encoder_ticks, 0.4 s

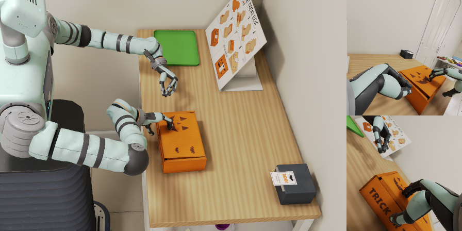R joints 74 22 -94 107 42 -102 134, 441 45 938, 32 2 -95, 93 19 32, 53, tips 13 7 105, 18 72 105, 3 72 105. L joints 21 47 -20 89 126 -61 19, 471 197 972, -25 -83 -49, -96 29 0, 0, tips 12 -33 104, 18 -40 105, 4 -40 105. Torso joints 331. Base. Camera 312 -1031 2190, 11 67 -73, 99 -9 6
2887,2304,984,3261,2527,893,3578,53,13,7,105,18,72,105,3,72,105,2289,2586,1821,3057,3478,1353,2263,0,12,-33,104,18,-40,105,4,-40,105,331,0,0,2048

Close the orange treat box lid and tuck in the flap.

2875,2296,976,3245,2517,907,3572,59,13,4,105,18,74,105,4,76,105,2290,2585,1821,3055,3478,1352,2262,0,12,-36,103,19,-41,105,4,-40,105,331,0,0,2048
